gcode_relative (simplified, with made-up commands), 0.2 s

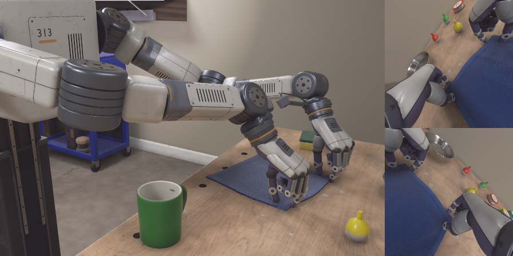R 630 115 16, -5 0 -100, 100 3 -5, 11, tips 15 28 124, 15 65 125, 6 44 74, -10 40 66, -21 39 59. L 677 290 16, -4 3 -100, -85 53 5, 11, tips 15 -29 125, 15 -65 126, 6 -44 74, -10 -40 66, -22 -39 60. Base. Camera 817 -603 404, -48 82 -31, 86 50 1

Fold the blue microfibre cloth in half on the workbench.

T1 G91 G1 X0.0 Y0.0 Z-0.4 A0.0 B0.0 C0.0 S5.4
T1 M100 (index) 0.0 -1.0 0.0
T2 G91 G1 X-0.1 Y0.0 Z-0.6 A0.0 B0.0 C0.0 S4.9
T2 M100 (thumb) 0.4 -1.0 -0.9
T2 M100 (index) 0.4 2.1 -0.9
